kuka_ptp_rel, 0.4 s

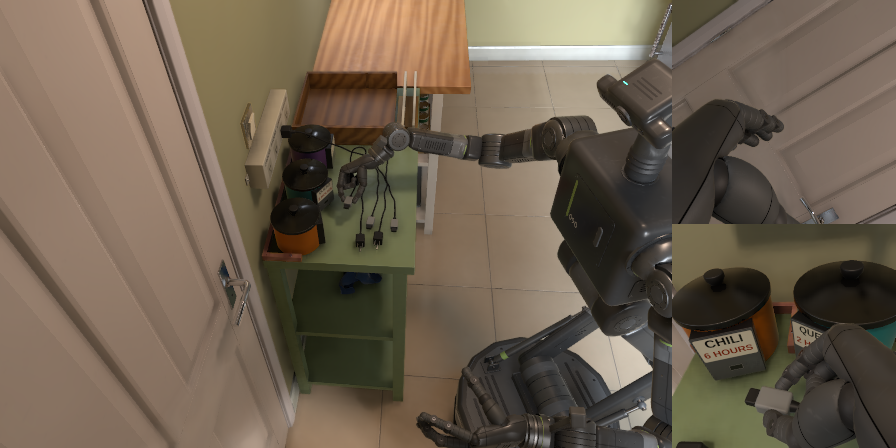R joints 10 45 12 92 65 -57 33, 516 -430 931, 32 61 -73, 88 -47 0, 8, tips 15 31 124, 16 63 125, 6 45 63, -10 41 57, -22 41 51. L joints 1 30 20 122 69 -33 69, 476 300 1141, 55 -82 16, -83 -56 -2, 96, tips 15 12 123, 21 -106 124, 4 -106 125, -13 -107 122, -28 -104 102. Torso joints 324. Base. Camera 675 698 2056, -7 -68 -73, -98 18 -7

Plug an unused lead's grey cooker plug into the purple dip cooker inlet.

R: PTP_REL {A1 -6.65, A2 0.45, A3 8.74, A4 6.61, A5 -12.64, A6 -1.72, A7 16.88}
R: GRIP(0.0)
